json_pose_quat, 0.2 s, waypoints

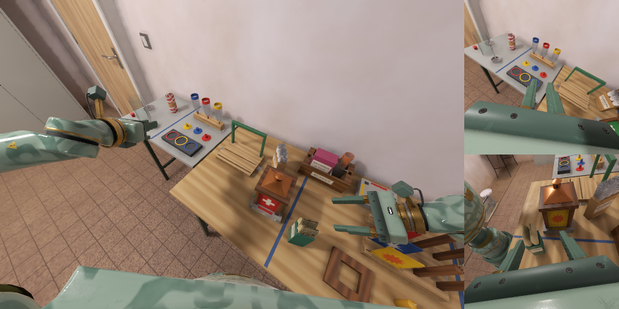R 315 -273 192, 19 78 -60, 97 -24 0, 70. L 486 303 330, 87 -9 -49, -10 -100 0, 19. Base. Head 6 49. Camera 125 8 630, 66 6 -75, 10 -100 0
{"right": {"position": [0.315, -0.273, 0.192], "rotation": [0.277, -0.703, -0.552, -0.353], "gripper": 0.070}, "left": {"position": [0.486, 0.303, 0.330], "rotation": [0.025, 0.862, -0.041, 0.505], "gripper": 0.019}, "base": [0.000, 0.000, 0.000], "head": [0.099, 0.851]}

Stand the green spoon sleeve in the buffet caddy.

{"right": {"position": [0.285, -0.266, 0.184], "rotation": [0.283, -0.693, -0.565, -0.348]}, "left": {"position": [0.486, 0.302, 0.330]}}
